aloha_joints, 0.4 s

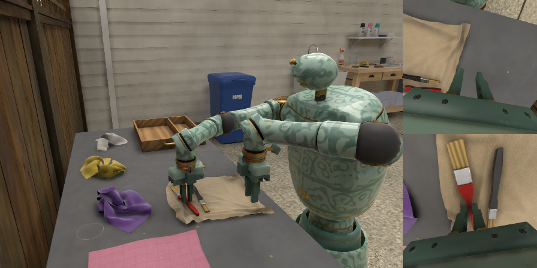R joints 103 -2 -80 45 117 -114 -15, 655 -8 25, 0 1 -100, -99 -17 0, 13. L joints 133 38 -109 111 138 -97 97, 499 158 102, 0 0 -100, 2 100 0, 27. Torso joints 165. Base. Camera 886 816 563, -31 -89 -33, -94 33 0
[2.328, 0.668, -1.899, 1.944, 2.401, -1.696, 1.692, 0.25, 1.791, -0.042, -1.395, 0.788, 2.048, -1.996, -0.266, 0.12, 0.165, 0.000, 0.000, 0.000]

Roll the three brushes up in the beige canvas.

[2.327, 0.667, -1.899, 1.941, 2.402, -1.696, 1.690, 0.25, 1.784, -0.047, -1.396, 0.774, 2.047, -1.994, -0.275, 0.20, 0.165, 0.000, 0.000, 0.000]
